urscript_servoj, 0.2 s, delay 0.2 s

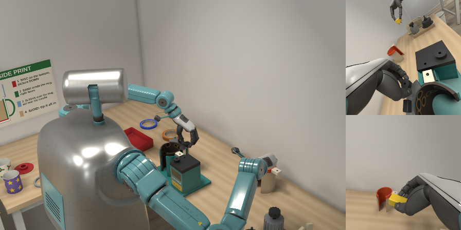R joints 25 61 -9 115 61 -52 55, 538 -301 242, 29 58 -76, 95 -25 17, 19, tips 15 29 124, 21 63 125, 4 63 125. L joints 95 42 -97 98 93 -46 -8, 518 112 161, 0 1 -100, -48 88 1, 20, tips 14 -29 124, 24 -64 125, 6 -64 124. Torso joints 324. Base. Camera -464 -1164 1172, 51 72 -47, 80 -60 -5
servoj([0.4438, 1.0634, -0.1619, 2.0120, 1.0633, -0.9101, 0.9632]) # right
rq_move(205) # right
set_thumb([0.015, 0.029, 0.124]) # right
set_index([0.021, 0.063, 0.125]) # right
set_middle([0.004, 0.063, 0.125]) # right
servoj([1.6668, 0.7344, -1.7005, 1.7063, 1.6170, -0.7996, -0.1330]) # left
rq_move(202) # left
set_thumb([0.014, -0.029, 0.124]) # left
set_index([0.024, -0.064, 0.125]) # left
set_middle([0.006, -0.064, 0.124]) # left
set_torso([0.324])
set_base([0.000, 0.000, 0.0000])

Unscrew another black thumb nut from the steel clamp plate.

servoj([0.4418, 1.0624, -0.1626, 2.0109, 1.0619, -0.9084, 0.9624]) # right
rq_move(245) # right
set_thumb([0.016, 0.045, 0.119]) # right
set_index([0.020, 0.053, 0.122]) # right
set_middle([0.005, 0.056, 0.123]) # right
servoj([1.7364, 0.7046, -1.7985, 1.9236, 0.9999, -0.9599, 0.9974]) # left
rq_move(242) # left
set_thumb([0.017, -0.045, 0.120]) # left
set_index([0.023, -0.056, 0.123]) # left
set_middle([0.006, -0.058, 0.122]) # left
set_torso([0.325])
set_base([0.000, 0.000, 0.0001])
